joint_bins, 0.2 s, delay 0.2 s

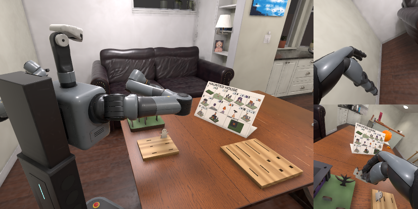R joints 64 61 -61 132 44 -115 133, 541 -164 227, 27 4 -96, 54 -83 11, 0, tips 16 39 123, 24 55 125, 6 54 124, -14 43 56. L joints -37 56 54 117 26 -80 54, 296 740 273, 11 33 -94, -31 -89 -34, 96, tips 17 13 122, 29 -106 123, 6 -107 125, -18 -107 121. Torso joints 587. Base. Camera -397 -650 673, 81 42 -42, 46 -89 1

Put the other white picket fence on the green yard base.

156 103 104 109 144 133 149 0 128 128 128 128 128 128 128 128 128 128 128 128 128 127 127 128 127 129 128 255 128 128 128 128 128 128 128 128 128 128 128 128 130 128 128 128
